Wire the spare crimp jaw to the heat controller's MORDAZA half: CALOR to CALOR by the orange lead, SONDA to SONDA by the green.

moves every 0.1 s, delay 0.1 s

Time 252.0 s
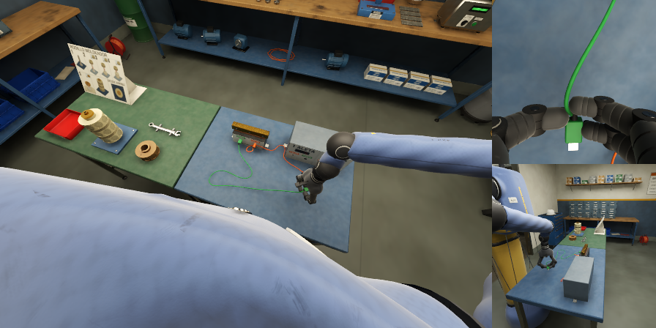C563 R574695312498600501473498596006t500483658i515503659m485519661e673573282

R538507509501467501500t500511494e520491464
R538509511501468501500e518491467
R540510513501467501500
R542510515502468501500
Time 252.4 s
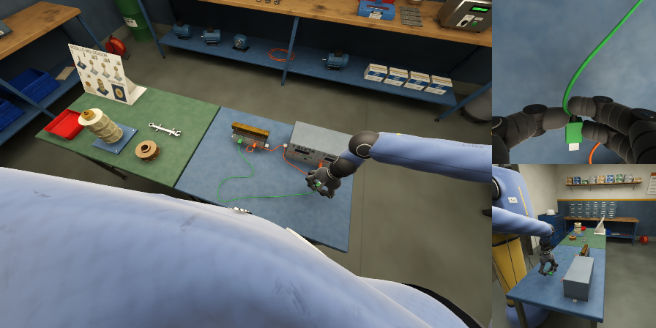C563 R591698316496600501431496572005t500483658i515502659m485519661e681568268

R542511517502473501500
R540510519501479500500
R533507520501488500500e502495495
R524505521
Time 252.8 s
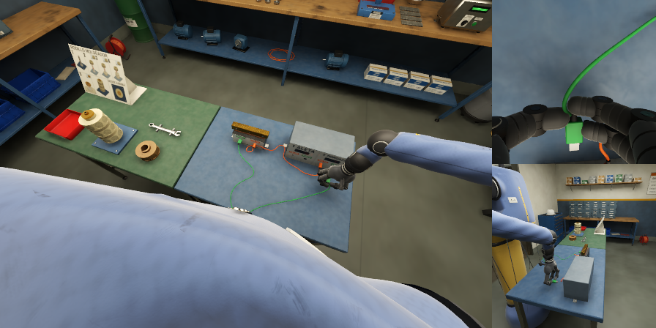C563 R609703324494600501408494539005t500483658i515502659m485519661e685566259

R516503519
R509501516t500509496
R503499510t500505498i500497499m500492497
R500499503500500499500t500504499i500499500m500493498
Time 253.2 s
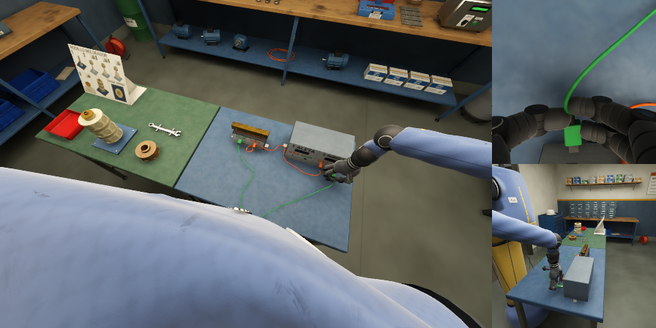C563 R617705332494600501407494536002t500485657i515501658m485517661e684565260

Rm500493497
Ri500498499
hold
hold
R498498500
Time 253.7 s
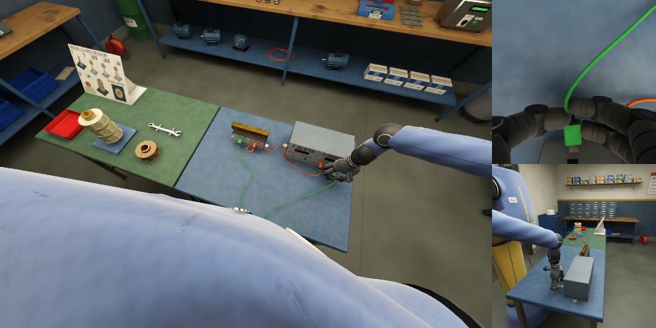C563 R618705333494600501407495536003t500485658i515502659m485517661e684565261

hold
R498498500
hold
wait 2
R499498500500501500500
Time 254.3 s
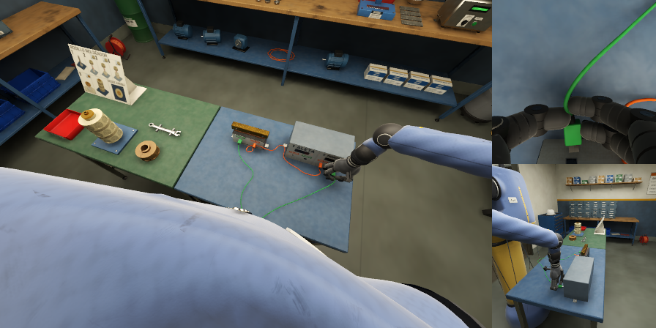C563 R617705333495600501407495536003t500485658i515502659m485517661e684565261

R499498502501504500500
R499498504502506500500
R499498505503507500500
R499498505502505500500
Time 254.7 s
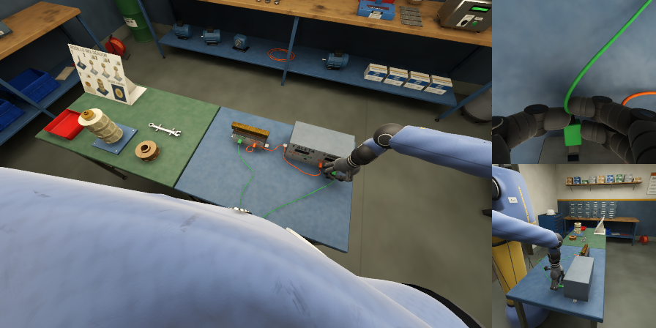C563 R618704334495600503409494541003t500485658i515502659m485517661e684566260

R500498505501503500500
R500499505
R500499504
R500499503
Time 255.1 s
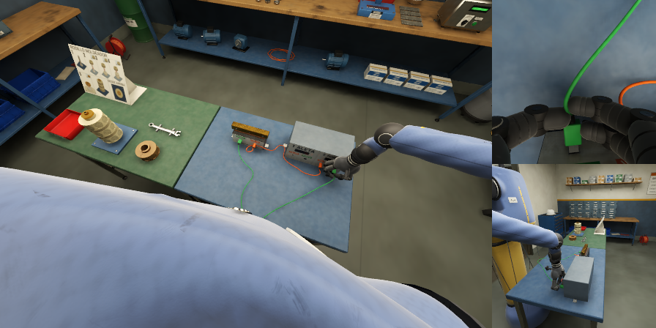C563 R618704337494600505411493545003t500485658i515502659m485517661e684566260

hold
Rt500505498m500492497
Rt500507497i500497498m500491496
Rt500508496i500496497
Rt500509496i500495497m500489495
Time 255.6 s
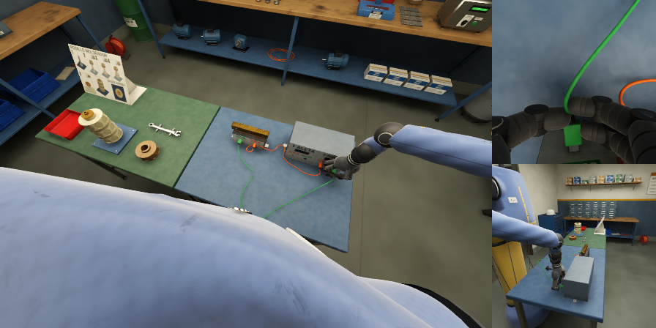C563 R618704337495600505411493545002t500485658i515502659m485517661e684566260

R500498501t500512493i500492495m500487493
R500498503m500486493
R500498505t500512493i500492495
R501499506i500492495
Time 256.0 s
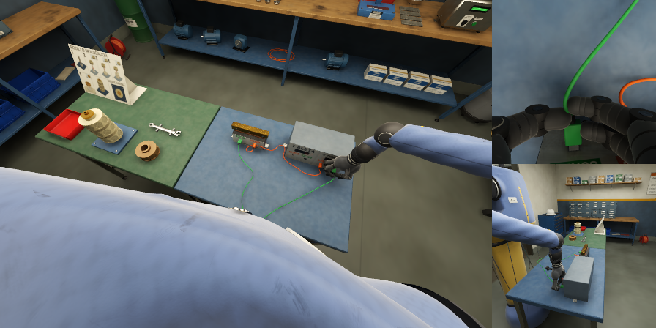C563 R618704338495600505411493545001t500486658i515501659m485517661e684566261

R501499505m500486493
R501498506e498498505
R502498507
R502498508
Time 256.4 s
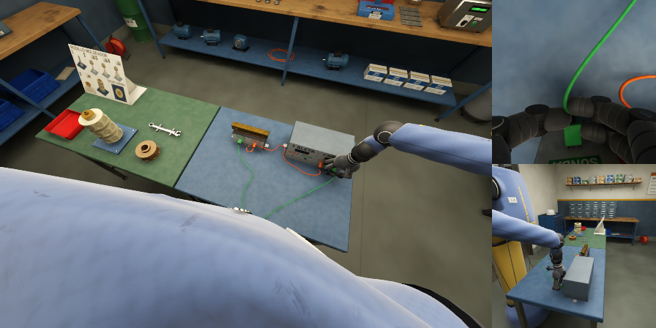C563 R619704339495600505411493545001t500486658i515500659m485517661e684566262

R502498507
R501498505
hold
hold
R500498503
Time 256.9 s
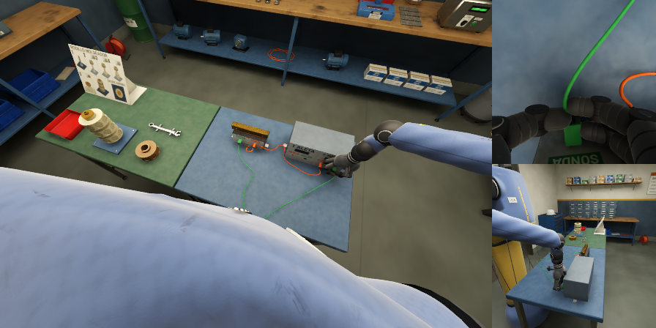C563 R619704340494600505411493545001t500486658i515500658m485517661e684566263

R499498501
R499498500
R498498499
R498498499
hold
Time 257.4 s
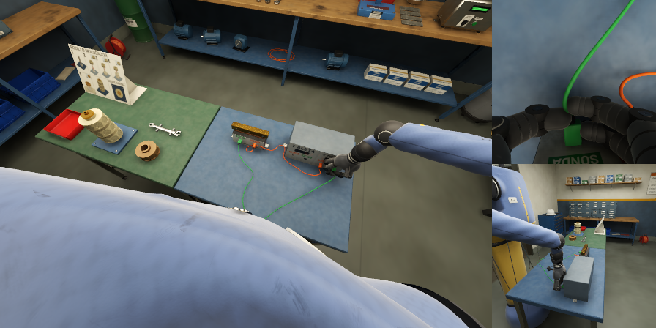C563 R619704339495600505411493545001t500486658i515500658m485517661e684566262

Rt500511494i500494496m500487494
Rt500507497i500496498m500490496
Rt500505498i500498499m500492497
R498498498
hold
Rt500506497i500497498m500491496
Rt500508496i500496497m500490495
Rt500509495i500495496m500489494
Rt500510494i500494496m500488494
R499498499t500511493i500493495m500486493
Rt500511494
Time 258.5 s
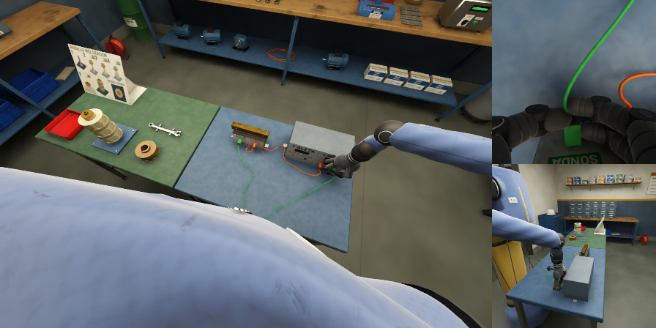C563 R619704339494600505411493545001t500486658i515501659m485517661e684566262

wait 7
Rt500508495i500497497m500489494
Rt500499499i500510500m500498497
Rt500490501i500518501m500507499
Rt500486502i500523501m500509499
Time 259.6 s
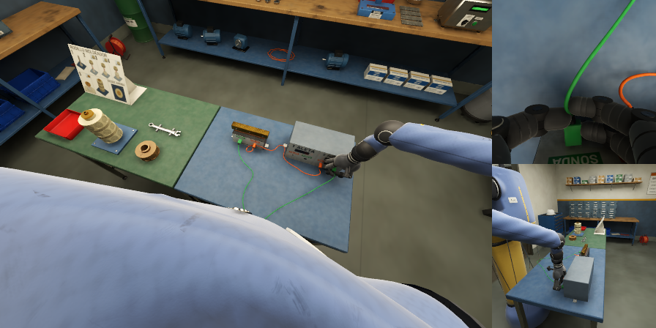C563 R619704339494600505411493545005t500485658i515505658m485518661e684566262

Rt500486502i500519501m500509499
R499499500t500493501i500511501m500505500
Rt500499500m500501500
Rt500501499
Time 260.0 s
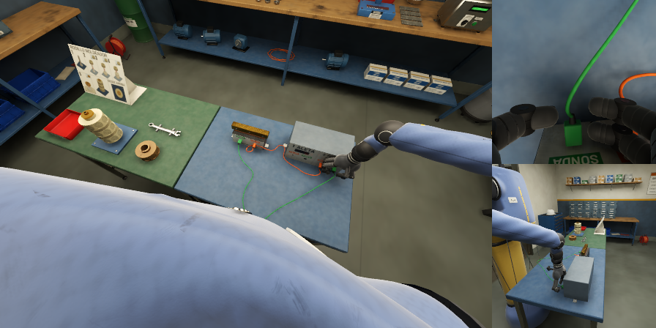C563 R619704339494600505411493545034t500471660i515526660m485527660e684566262

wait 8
R498497499
R498494498
R499490498
R499486499
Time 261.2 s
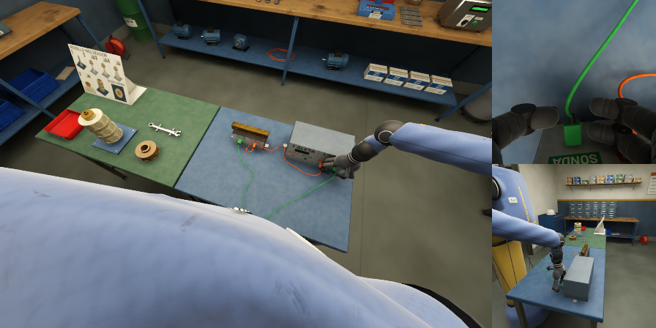C563 R619703339495600505411493545033t500472659i515526660m485526660e684565261

R499482500
R498480500
R497478497
R496476493
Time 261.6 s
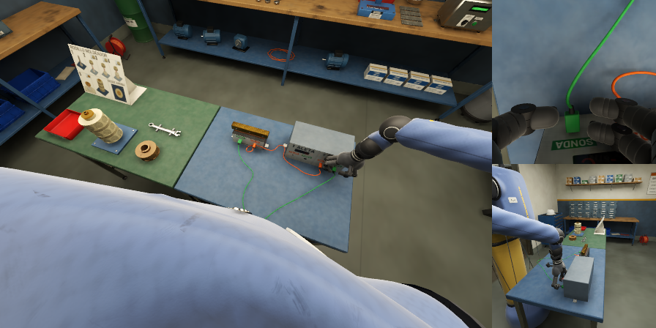C563 R619697339495600505411493545033t500472659i515526660m485526660e685562260

R495472488e505485490
R493468482e506482487
R490463479e507480484
R489460476e507480482
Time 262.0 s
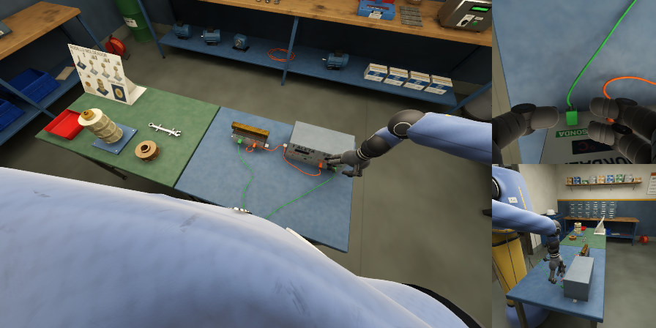C563 R617685334495600505411493545033t500472659i515526660m485526660e687555256

R489459476
R490462475
R491465477
R492470480
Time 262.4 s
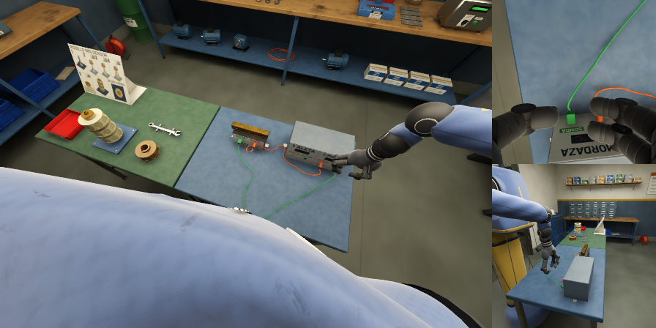C563 R613669324495600506411493545033t500472659i515527660m485526660e690547248

R493475484e503486488
R493479487
R495486491
R497493496
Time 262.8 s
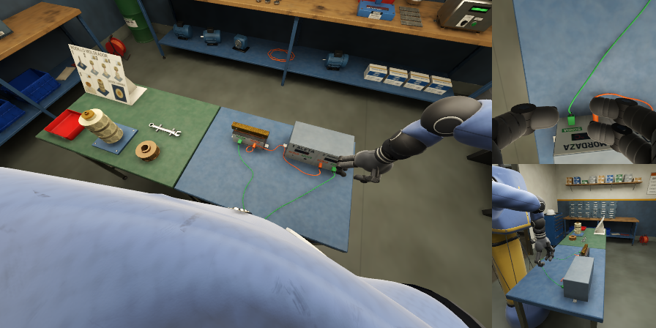C563 R611659317495600505411493545033t500472659i515527660m485526660e691542243

hold
hold
R497499501
R491500504
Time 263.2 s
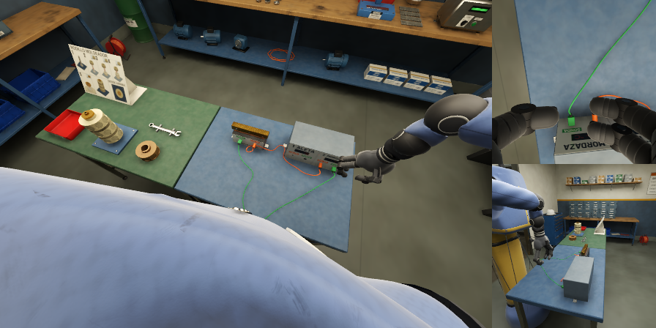C563 R610657316495600505411493545033t500472659i515527660m485526660e691541243

R483500508
R474501513500499499500
R467501518e488501539
R460501522500499499500e483500548
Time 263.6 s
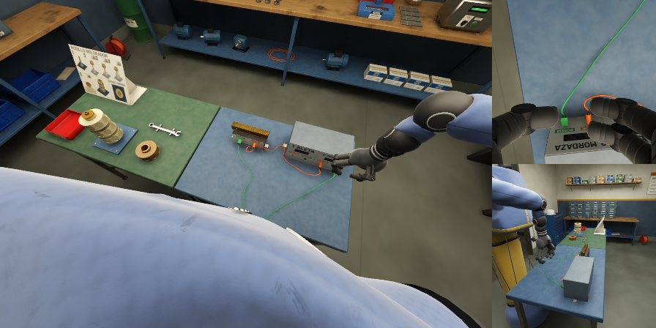C563 R604658319495600505411493544033t500472659i515527660m485526660e689542252

R455501524e478501553
R452502525500498500500
R452502525500498500500
R451502525499498500500
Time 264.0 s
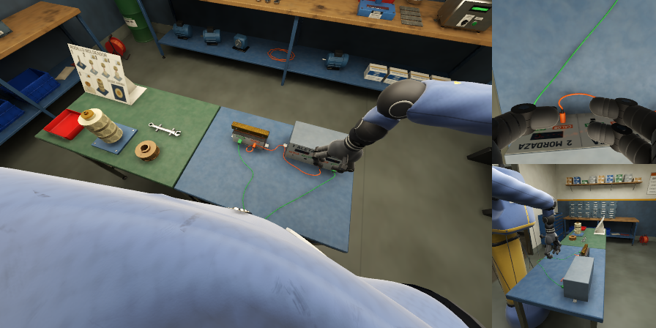C563 R587658329496600504410495543033t500472659i515527660m485526660e679541275

R451503526499498499500e464500554
R451502526500498499500e460484553
R451502526500498499500e459484549
R451502526500498500500e459496543
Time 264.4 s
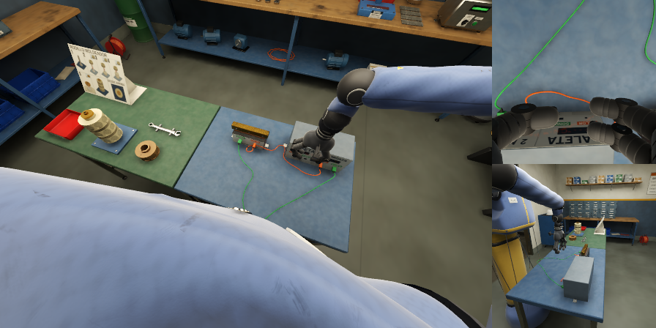C563 R566660340497600502409496540033t500472659i515527660m485526660e662540300

R452502526500498500500e459505539
R452502526500498500500e458504537
R452503525500497500500
R451502526500497499500
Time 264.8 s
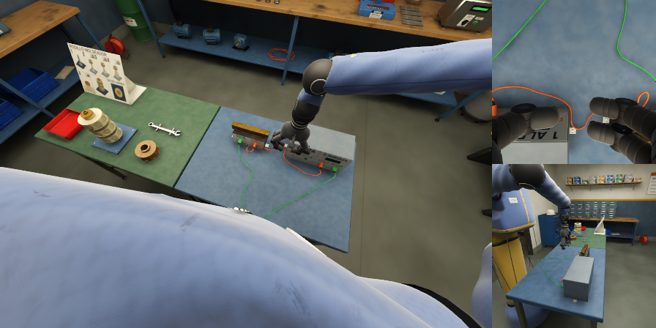C563 R546661351498600501407497538033t500472659i515527660m485526660e644538318

R451502526
R451502526500498499500e452493529
R452503525e446483528
R452504525501498500500e449491524
